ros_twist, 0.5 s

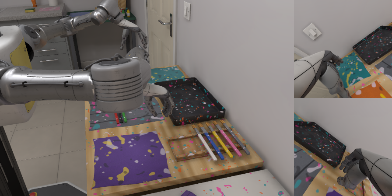R 590 -115 887, 10 0 -99, 99 -1 10, 21, tips 16 32 134, 25 69 135, 6 69 135, -11 70 131. L 578 347 1007, 0 0 -100, -100 0 0, 104, tips 9 10 133, 25 -112 135, 7 -113 135, -11 -113 131. Base. Camera 375 -924 1427, 18 85 -49, 97 -22 -4

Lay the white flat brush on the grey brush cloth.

right_twist: {linear: {x: 0.144, y: -0.156, z: -0.019}, angular: {x: 0.00, y: -0.10, z: -0.01}}
right_gripper: {position: 0.021}
right_thumb: {thumb_x: 0.000, thumb_y: 0.000, thumb_z: 0.000}
right_index: {index_x: 0.000, index_y: 0.000, index_z: 0.000}
right_middle: {middle_x: 0.000, middle_y: 0.000, middle_z: 0.000}
right_ring: {ring_x: 0.000, ring_y: 0.000, ring_z: 0.000}
left_twist: {linear: {x: 0.000, y: -0.001, z: 0.000}, angular: {x: 0.00, y: 0.00, z: 0.00}}
left_gripper: {position: 0.104}
left_thumb: {thumb_x: 0.000, thumb_y: 0.000, thumb_z: 0.000}
left_index: {index_x: 0.000, index_y: 0.000, index_z: 0.000}
left_middle: {middle_x: 0.000, middle_y: 0.000, middle_z: 0.000}
left_ring: {ring_x: 0.000, ring_y: 0.000, ring_z: 0.000}
cmd_vel: {linear: {x: 0.000, y: 0.000}, angular: {z: 0.000}}
